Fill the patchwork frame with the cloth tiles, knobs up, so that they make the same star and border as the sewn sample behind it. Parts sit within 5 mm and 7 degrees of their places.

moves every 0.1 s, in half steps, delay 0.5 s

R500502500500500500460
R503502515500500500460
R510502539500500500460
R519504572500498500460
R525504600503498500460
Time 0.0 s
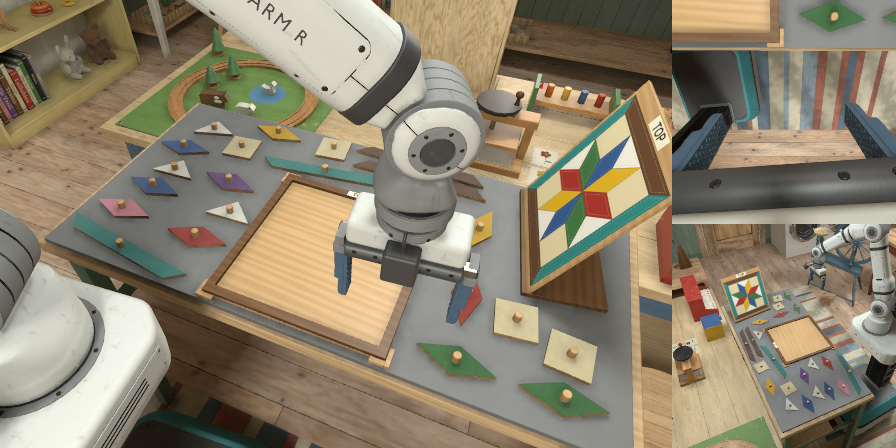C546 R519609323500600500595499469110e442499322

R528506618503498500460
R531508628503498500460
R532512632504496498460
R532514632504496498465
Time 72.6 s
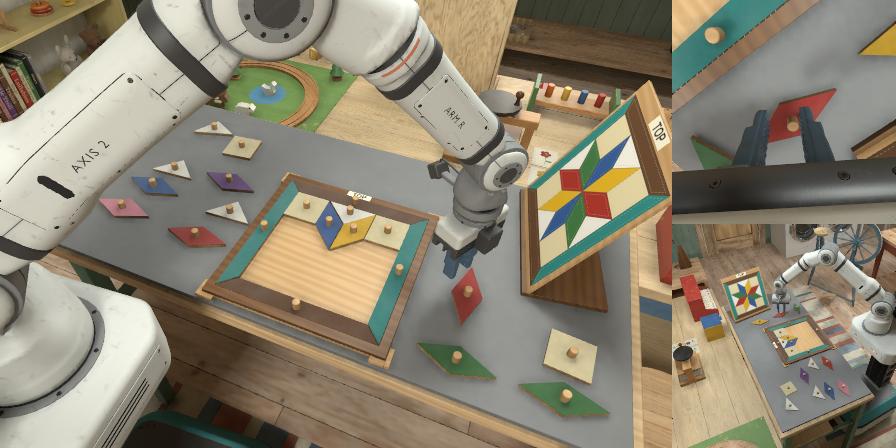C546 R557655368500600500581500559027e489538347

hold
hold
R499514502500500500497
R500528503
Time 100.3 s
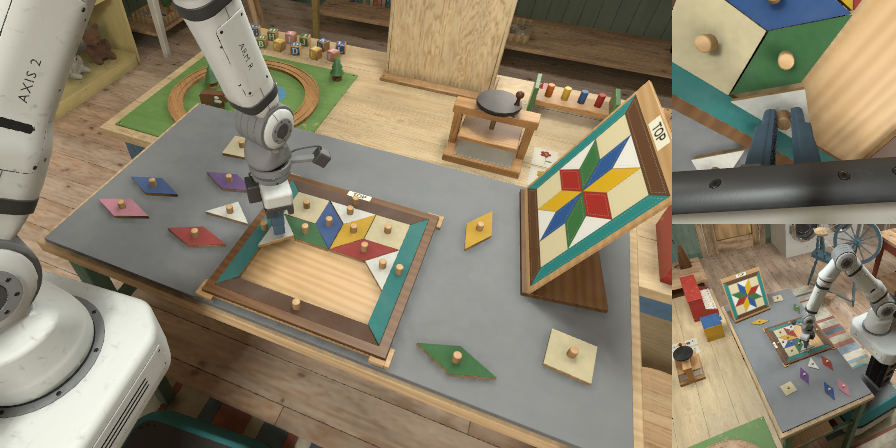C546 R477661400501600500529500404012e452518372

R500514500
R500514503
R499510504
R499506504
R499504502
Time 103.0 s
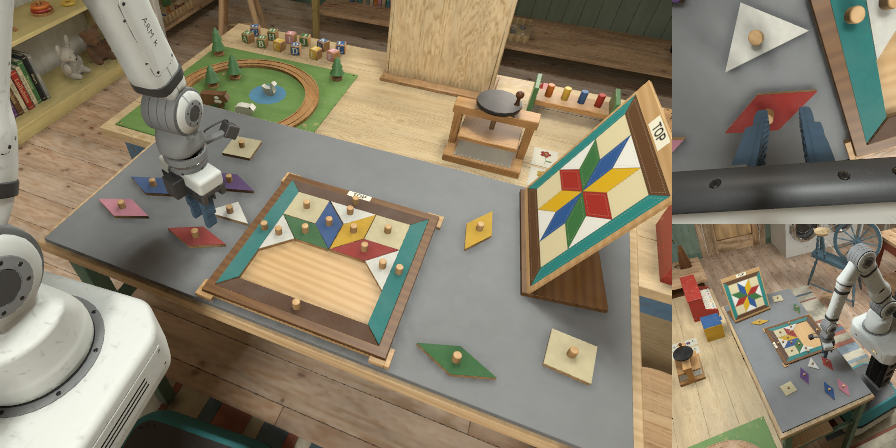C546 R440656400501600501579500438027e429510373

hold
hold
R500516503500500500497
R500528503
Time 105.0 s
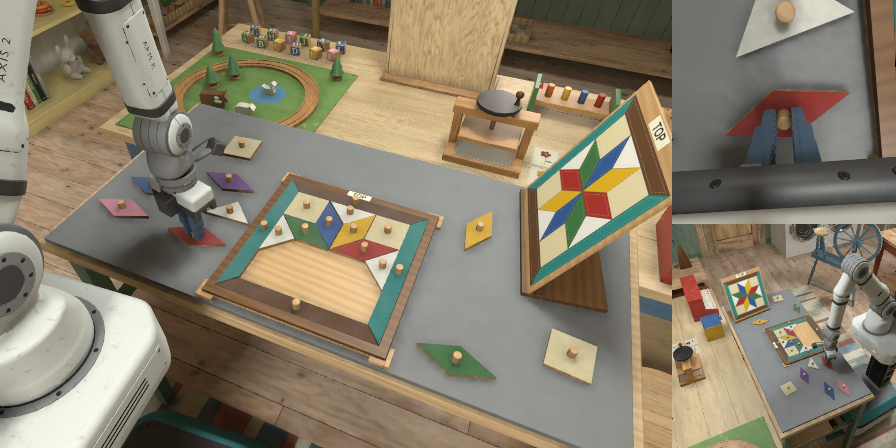C546 R437666401500600501582500442013e430517383

R596466477500484500500
R617490473500476500500
R625500473498472499500
R622504473498472499500
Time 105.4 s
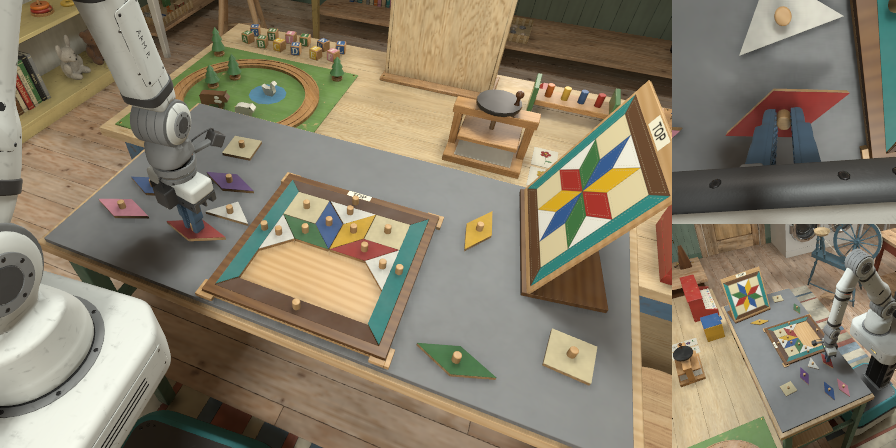C546 R441655400500600501583500444012e429511375

R619506473498476499500
R603518478498480499500
R578534483500486497500
R546542488501490498500
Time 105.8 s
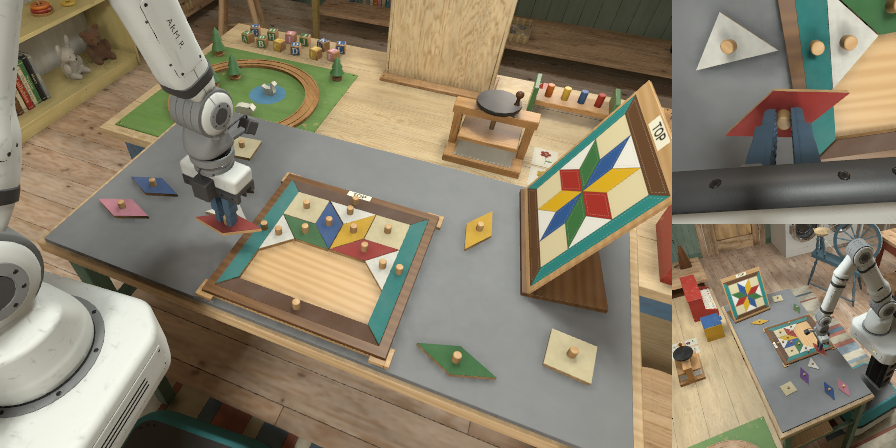C546 R461652395500600501590501456012e440509366

R519540495
R506528499
hold
hold
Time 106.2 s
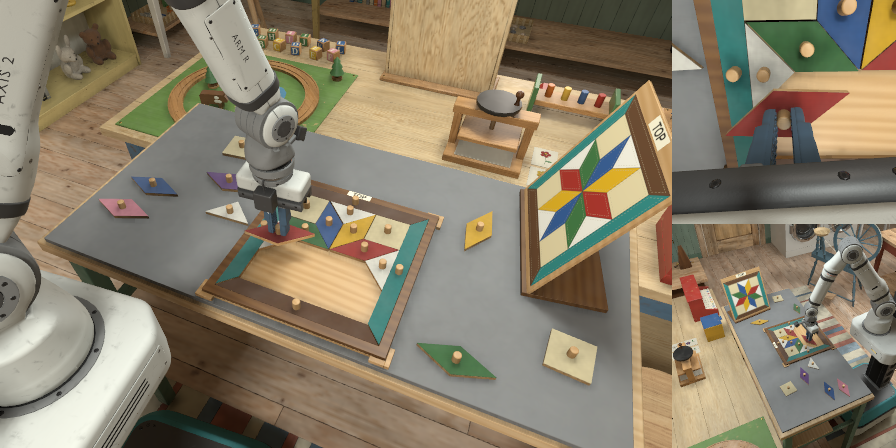C546 R482655391500600500595500470012e453514363

hold
R498506499
R498510499
R500514500
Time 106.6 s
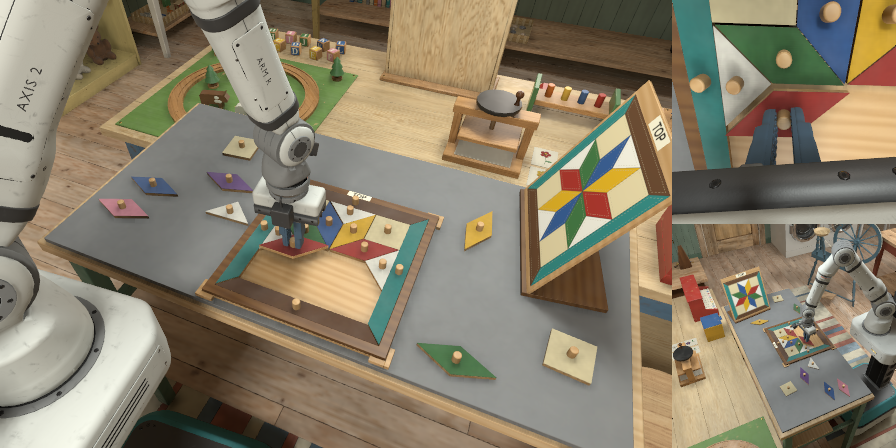C546 R484661390500600501596500472012e457518366

R500516500
R500514503
R499510504
hold
R499504502
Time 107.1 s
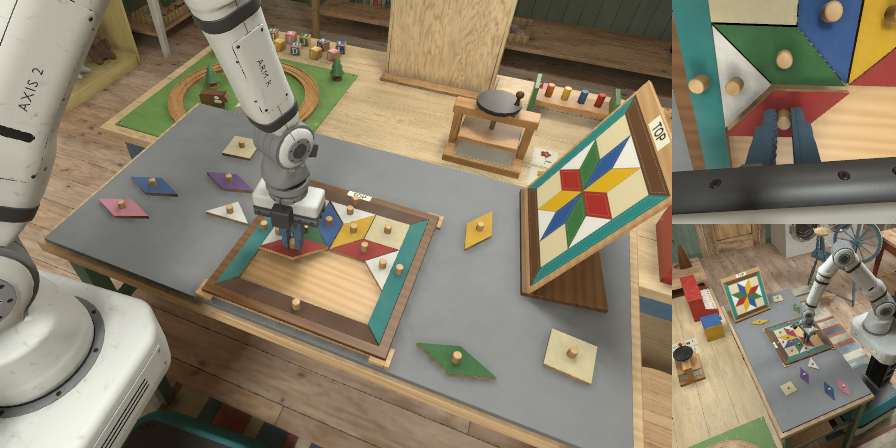C546 R484662390500600501596500472012e458518366

hold
hold
R498500499499500502515
hold
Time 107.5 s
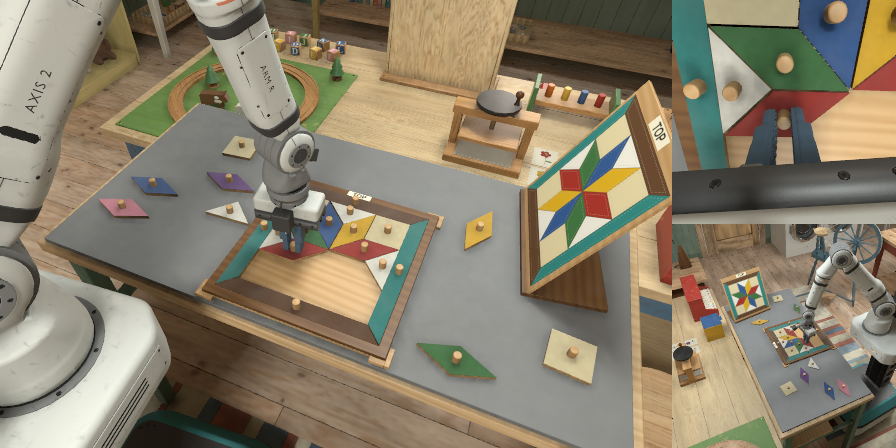C546 R484664390500600501596500472012e459520367

R500498500500500500500
R500494500
R500480500
R505468497
R531462474
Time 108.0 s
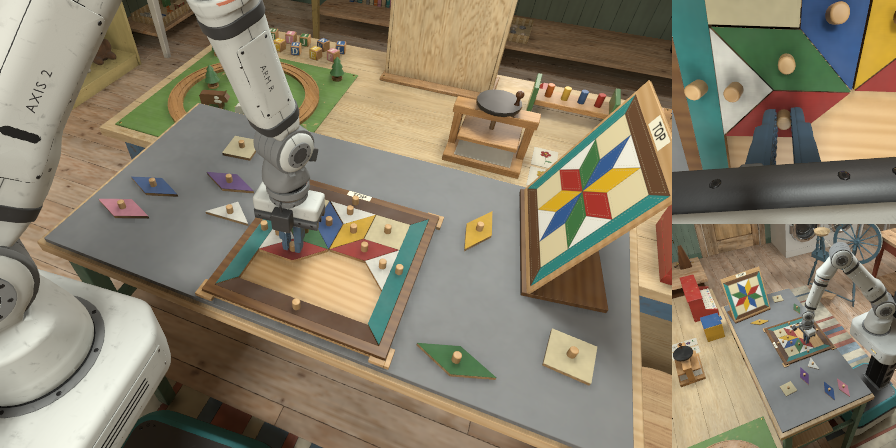C546 R484664390500600500596500472012e459520367

R560468448
R585480427500498500500
R595494420
R601502417498496499500
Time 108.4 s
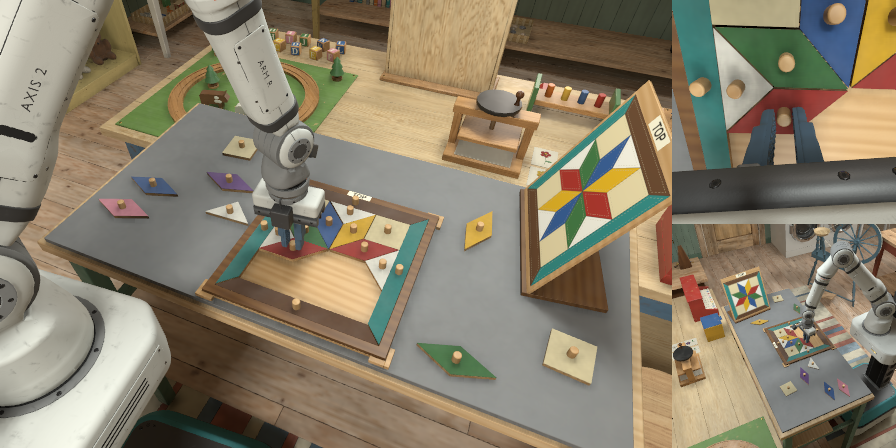C546 R484660390500600501596500472024e457517365

R600504414
R602502412498496499500
R600502414500496500500
R600504414500496500500
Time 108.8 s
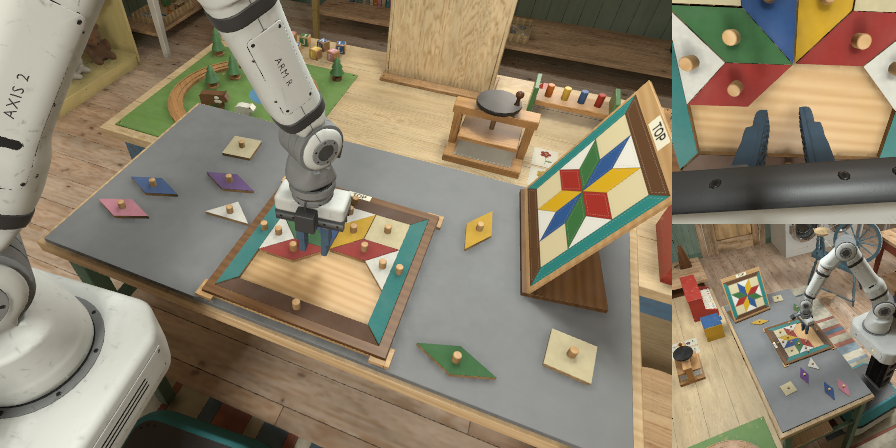C546 R502655375500600501596500473027e462515355

R600504414
R598502417498498499500
R594502422498496499500
R580506433
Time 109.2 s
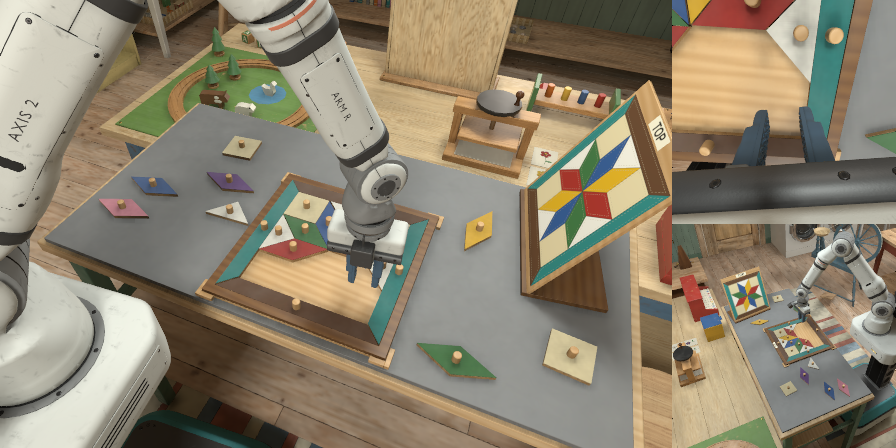C546 R522655358500600501597500475027e472519344

R564510446
R539516467
R521518484
R508514493
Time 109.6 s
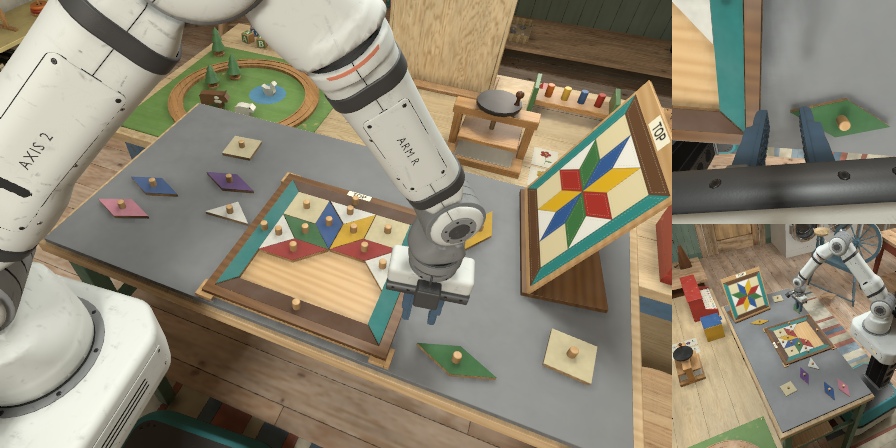C546 R542655341500600500597500478027e481526334

hold
hold
hold
R499516502500500500497
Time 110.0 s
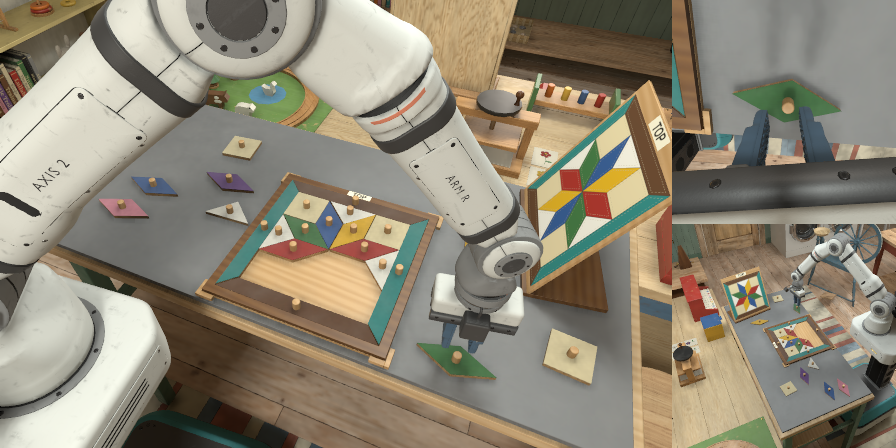C546 R549657335500600500597500478027e487531330

R499528502
R499534502
R500526500500500500497
R500522500
R500516500500500500497
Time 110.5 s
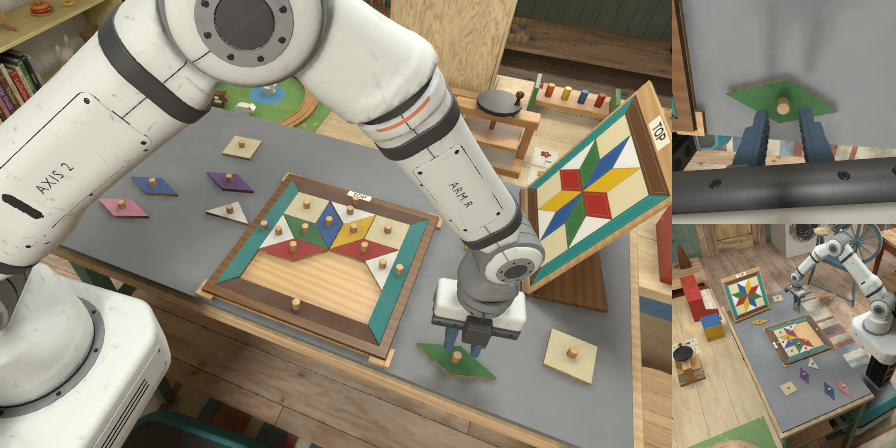C546 R549658335500600500597500478027e487532329

R500512500
R498506499500500500497
hold
R500502500500500500497
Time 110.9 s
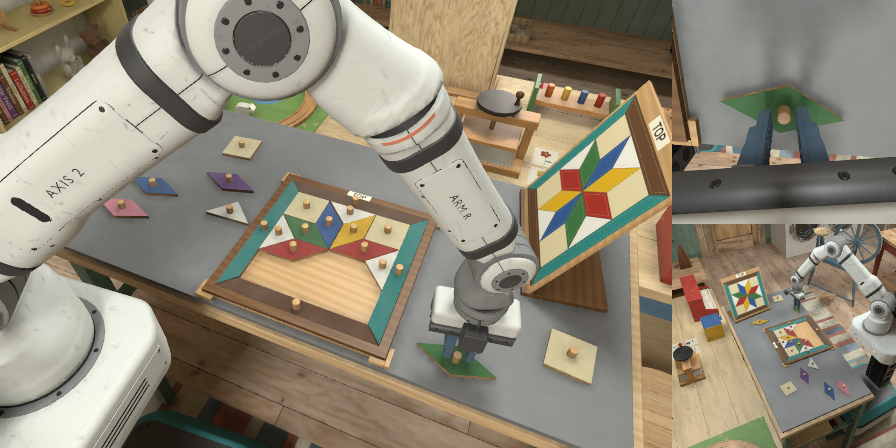C546 R549664335500600500597500478021e490535330

hold
R500502500500500500497
hold
R500492500501500498494
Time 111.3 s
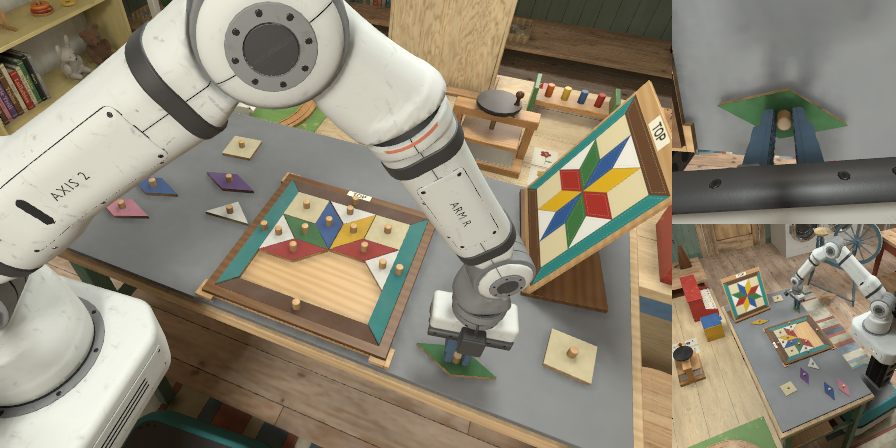C546 R549665335500600500597500478015e490536330

R500472500501500498494
R490450512500502500494
R468436536500506500500
R443446564500510500500
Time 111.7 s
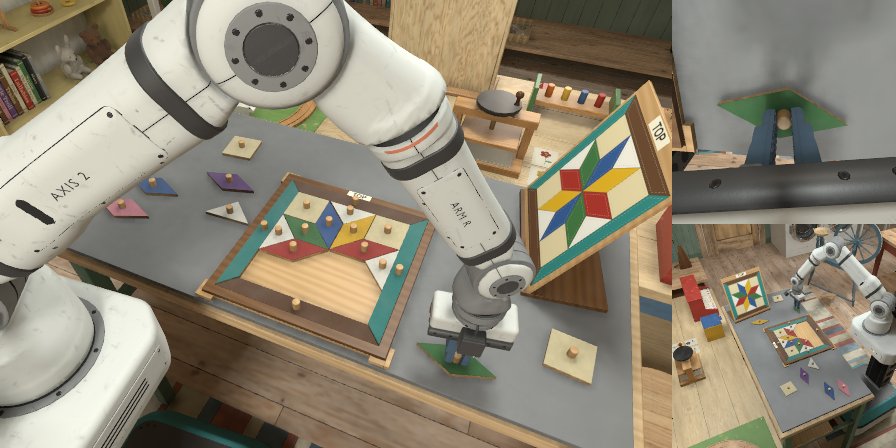C546 R549665335500600500597500478013e490536330

R424470588500516500500
R414492600499522502500
R407502605499526502500
R409502603500526500500
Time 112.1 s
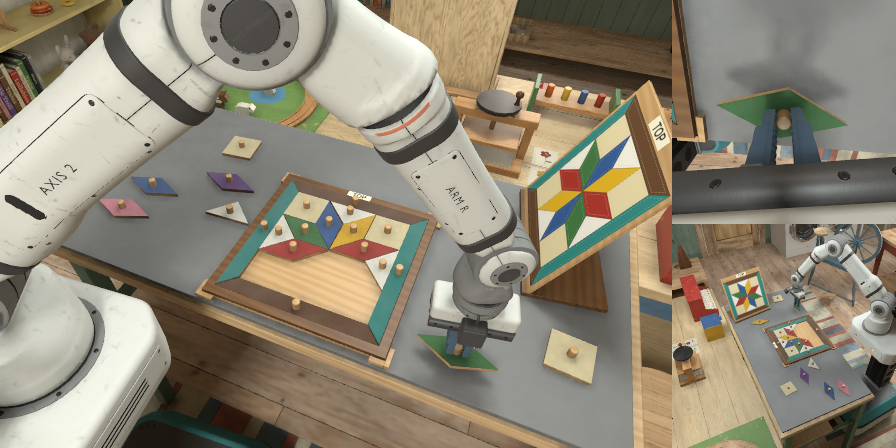C546 R547656338501600500597499476012e485529331

R410504602502524501500
R420514589502520501500
R436530572502514501500
R459540547502508501500
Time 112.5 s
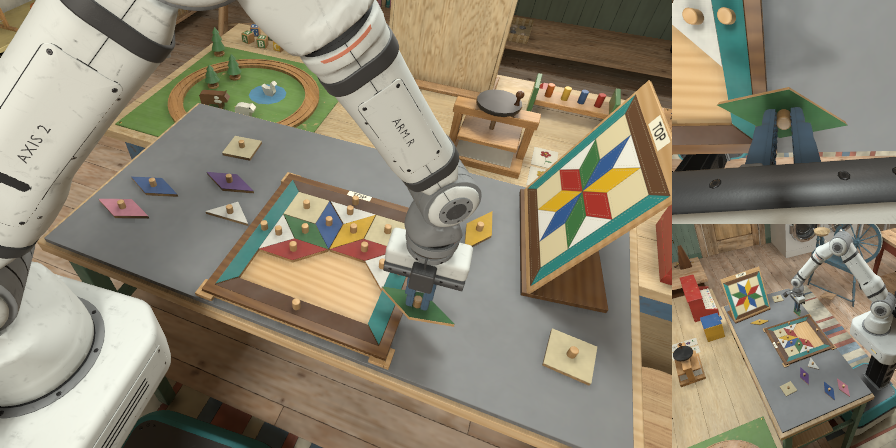C546 R527652360501600499592499460012e475521342

R482540522
R495532506
hold
hold
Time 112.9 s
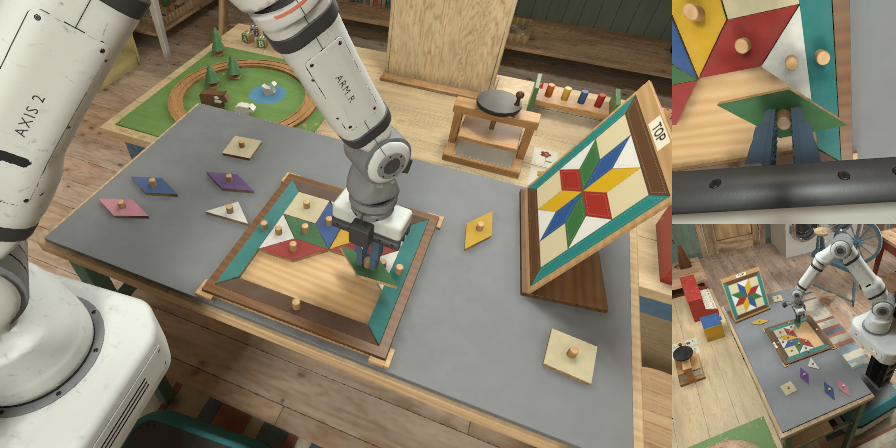C546 R514655375501600500586499450012e468519353

hold
hold
R500506497
R500510497
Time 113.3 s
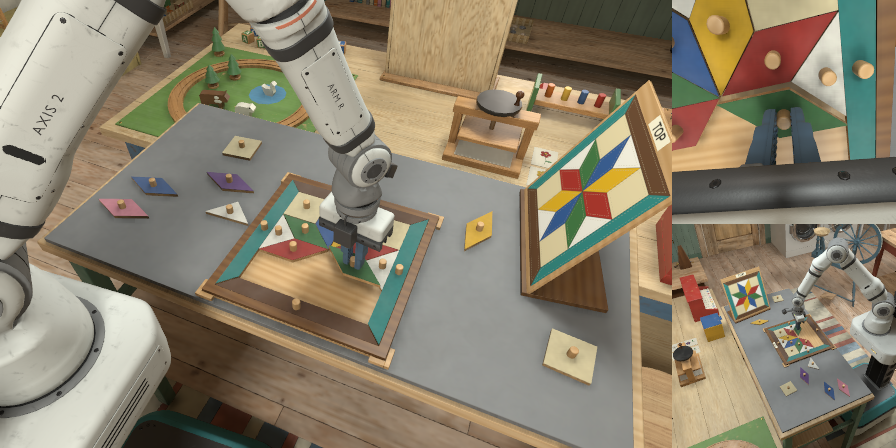C546 R511661378500600500586500449012e471523356

R500514497
R500514500
R502512501
R505510504
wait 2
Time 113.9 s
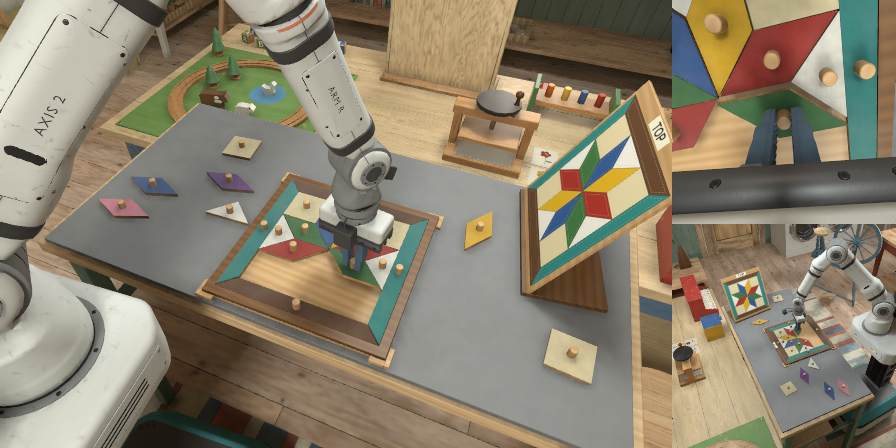C546 R511662378500600500586500449012e471523356

hold
R500500500500500500515
hold
R500498500
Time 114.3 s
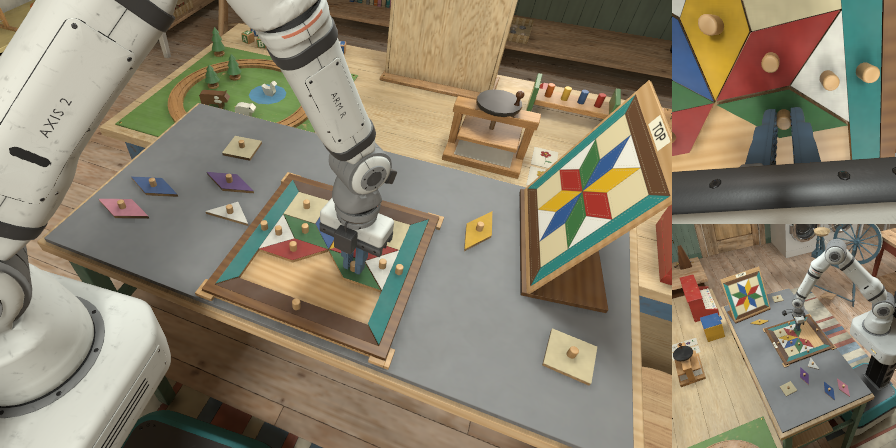C546 R512664378500600500586500449012e473525357

R500494500
R500480500
R508466496
R540462479
R580468459500498500500
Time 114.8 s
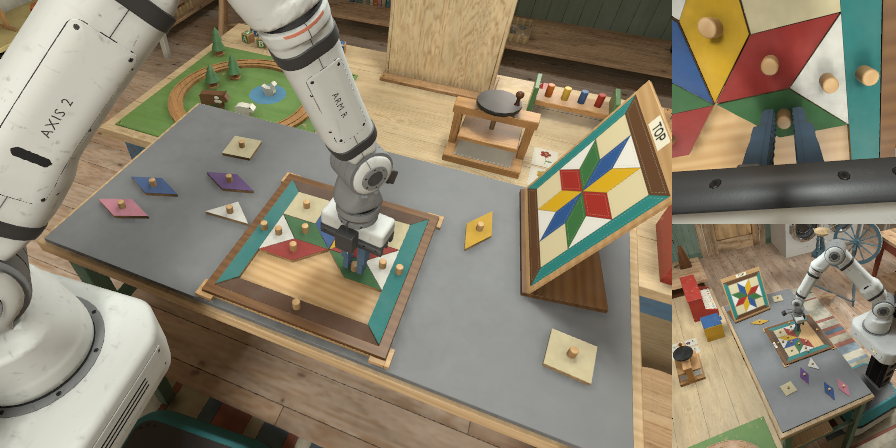C546 R512663378500600500586500449027e472525357

R609484444500496500500
R622496439500494500500
R623502437500494500500
R626502437498494499500
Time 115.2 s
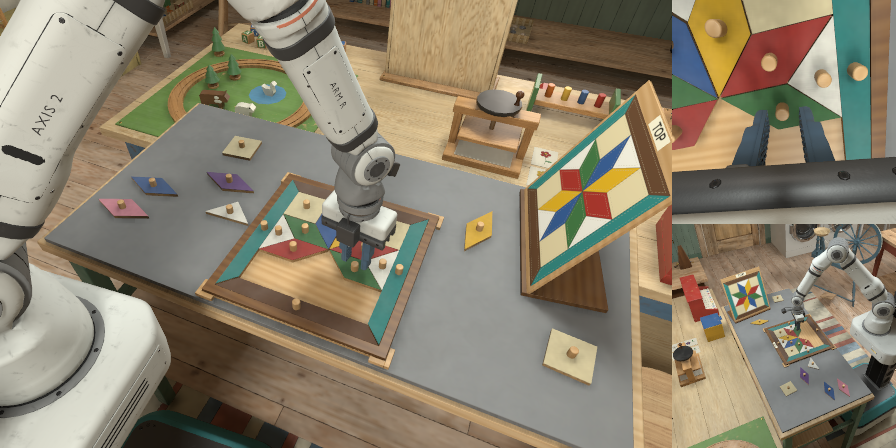C546 R515657377500600500586500449027e470521354

R626502437498494499500
R626502437498494499500
R623504437501494498500
R623504437501494498500
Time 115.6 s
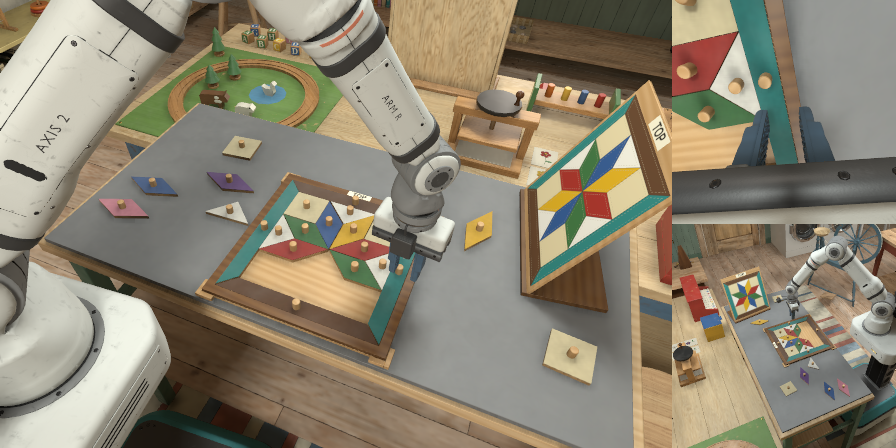C546 R541655364500600500588500452027e480527346

R622502439500494497500
R619502442498494499500
R603506449
R582510459
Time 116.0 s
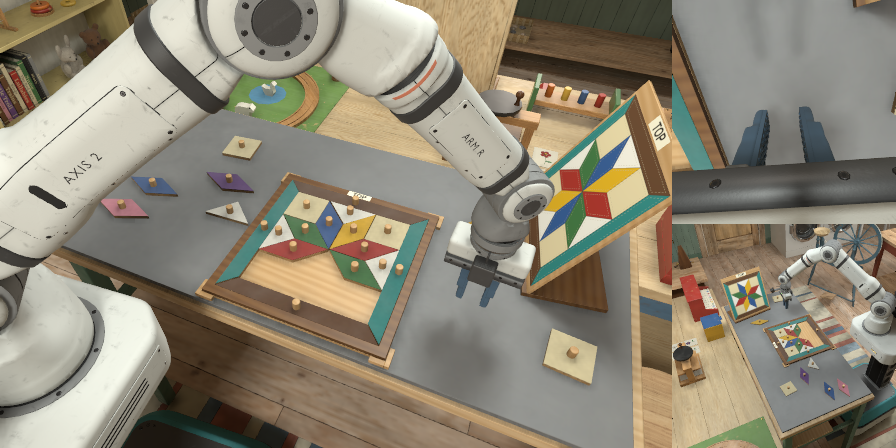C546 R566655351500600500590500456027e492540338

R554516474500498497500
R528518487
R511514496
hold
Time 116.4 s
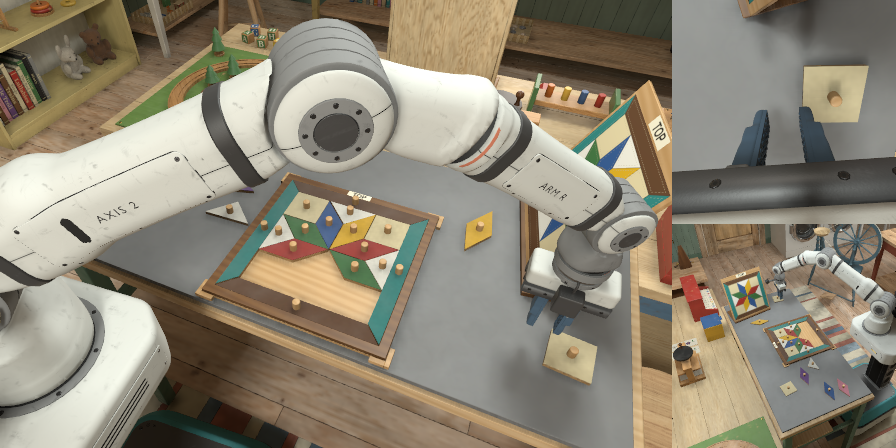C546 R589655339500600500591500459027e503559332

hold
hold
R500516503500500500497
R502528501
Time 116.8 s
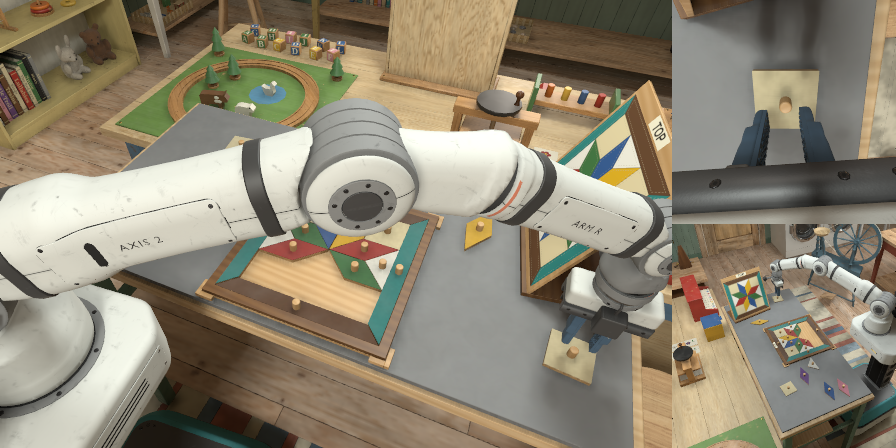C546 R594657336501600500591499460027e506570330

R500534500
R500528500500500500497
R500520500
R500516500500500500497
R500512500
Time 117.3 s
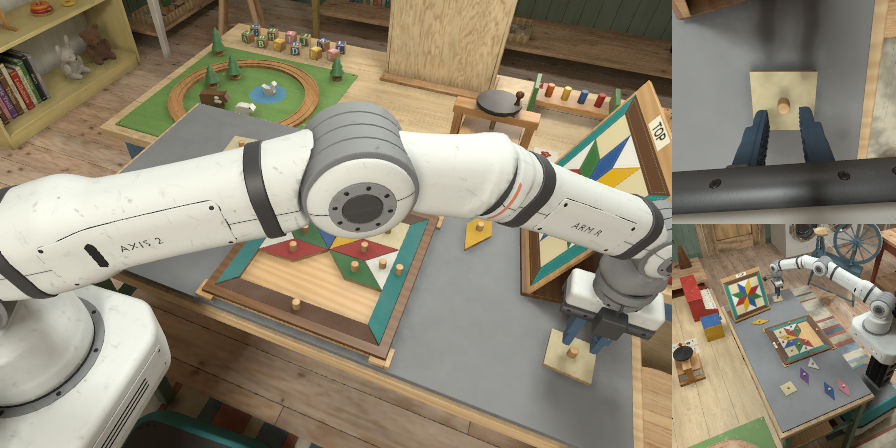C546 R594659337501600499591499460027e507571330

R500508500500500500497
R500504500
R500502500500500500497
hold
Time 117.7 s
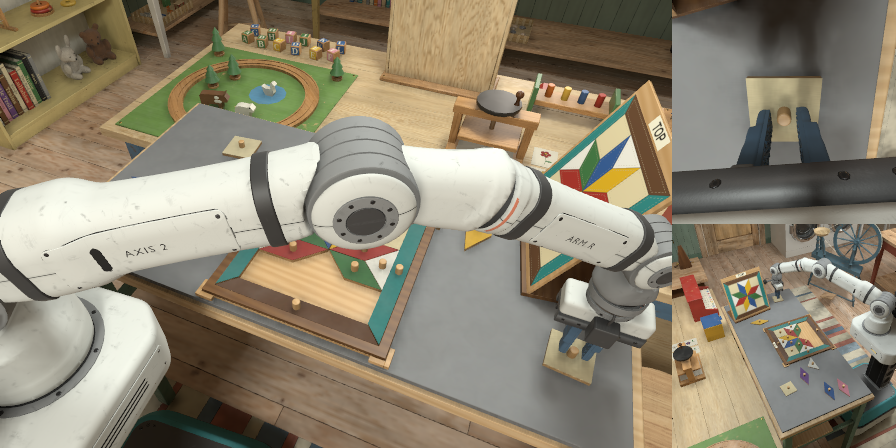C546 R594664337501600499591499460019e507574330

R500502500500500500497
hold
R500490500500500500493
R500470500500500500494
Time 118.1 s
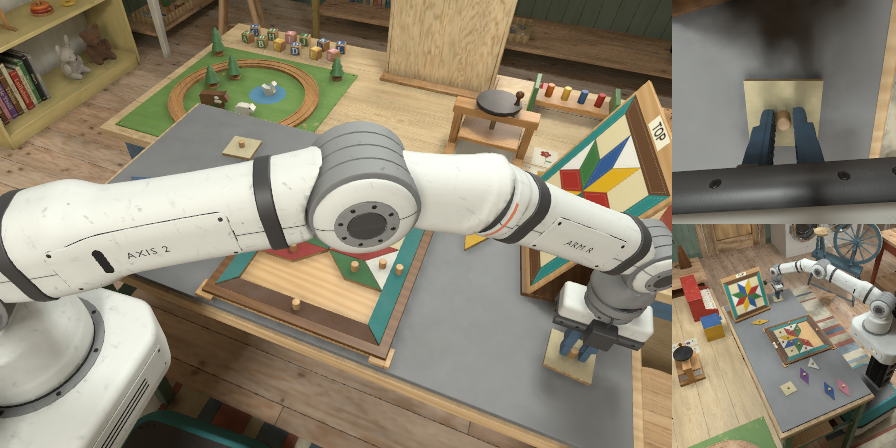C546 R594665337501600499591499460013e507575330

R483448505500500500494
R452436515
R416444527500498500500
R384468535500496500500
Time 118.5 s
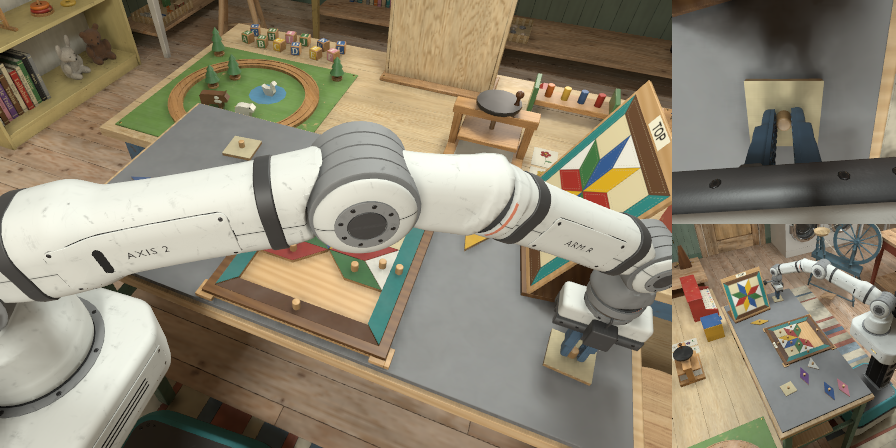C546 R594664337501600499591499460012e507574330

R369494538
R364502541500496503500
R362502540500494503500
R362502540500494503500
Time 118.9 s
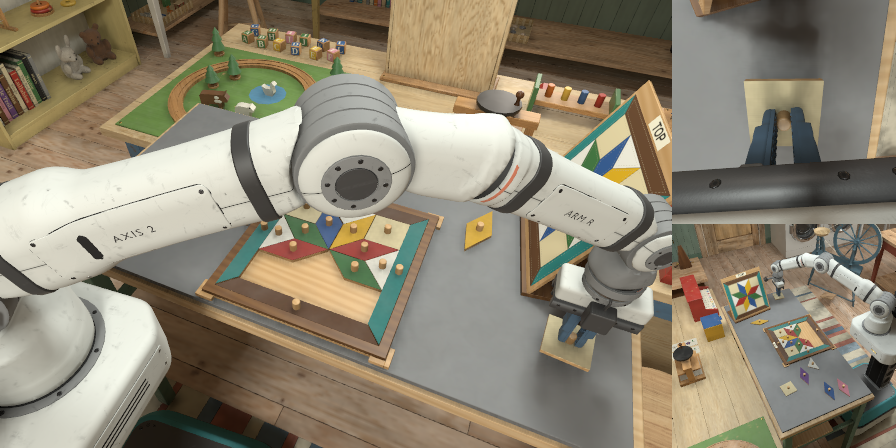C546 R586653339501600500592499460012e502556332

R362504540499494502500
R364504541
R366504541502496501500
R368504540502496501500
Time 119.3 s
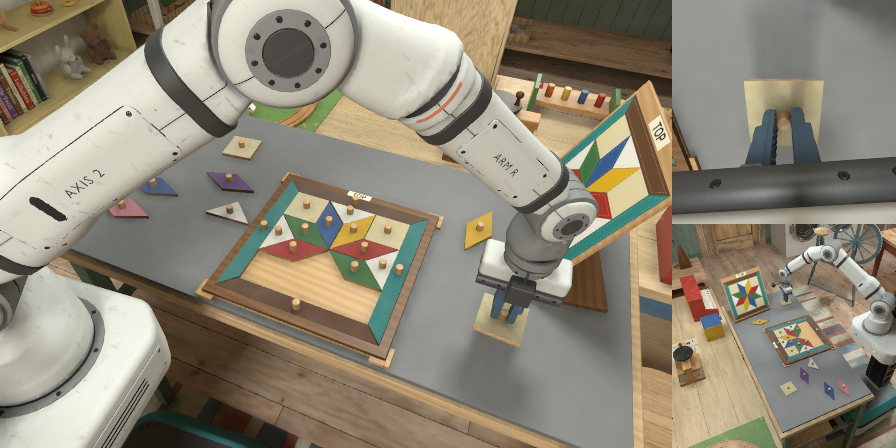C546 R556652348501600500593499464012e489535336

R381514535500496503500
R405530529499496502500
R439540518
R472542509
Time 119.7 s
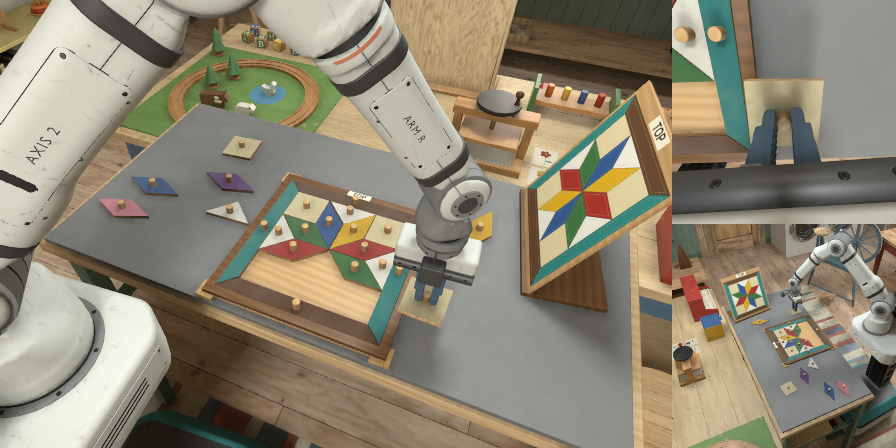C546 R528652357501600500594499467012e476522341

R493532502
hold
hold
hold
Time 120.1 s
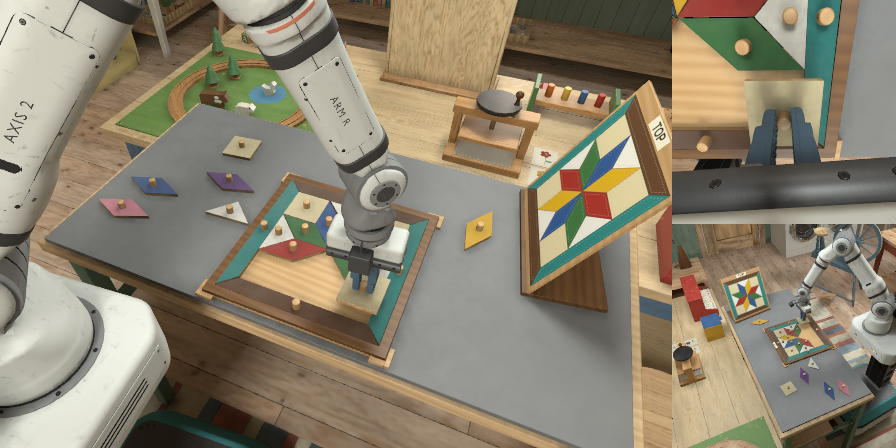C546 R511658362501600499595499469012e470518346

hold
R502504501
R502506504
R502508504500502500500
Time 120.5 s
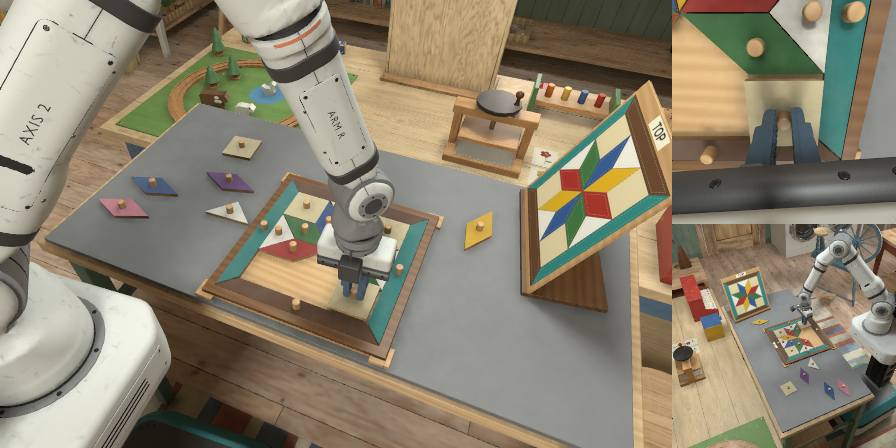C546 R511661362501600500595499469012e472520347

R502508501
R500510500
R501512498
R501512498
R503510497
